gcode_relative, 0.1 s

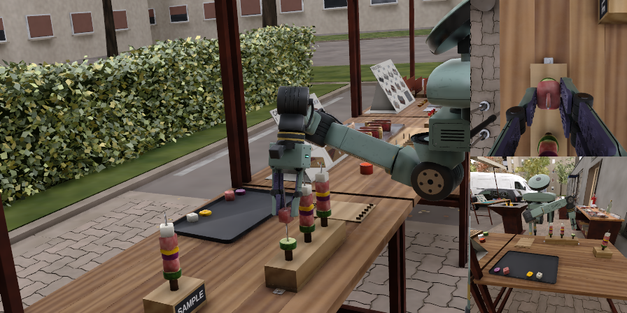R 476 391 1000, 0 29 -96, 100 0 0, 27. Base. Camera -79 1475 1437, 52 -82 -24, -86 -51 -9

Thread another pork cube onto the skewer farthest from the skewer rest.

G91 G1 X0.1 Y0.1 Z-12.1 A0.0 B0.0 C0.0 S22.4
